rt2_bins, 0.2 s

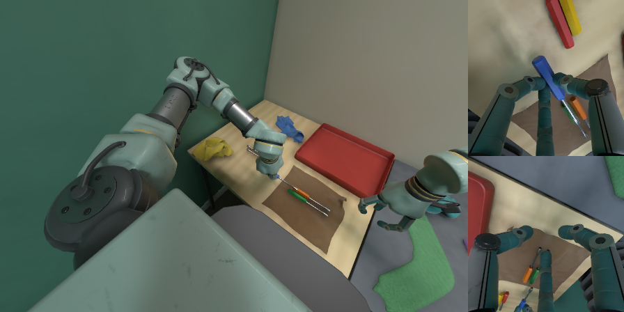R 492 -176 106, 0 0 -100, -99 16 0, 40, tips 0 -28 147, 24 14 147, -24 14 146. L 449 165 57, 30 -1 -96, 96 -2 30, 8, tips 0 19 146, 6 -6 146, -6 -6 147. Base. Camera 85 49 590, 49 41 -77, 64 -77 0

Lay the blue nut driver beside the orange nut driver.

0 128 128 128 128 128 128 184 128 128 128 128 128 128 128 128 128 121 97 126 127 129 126 255 128 128 128 128 128 128 128 128 128 128 128 128
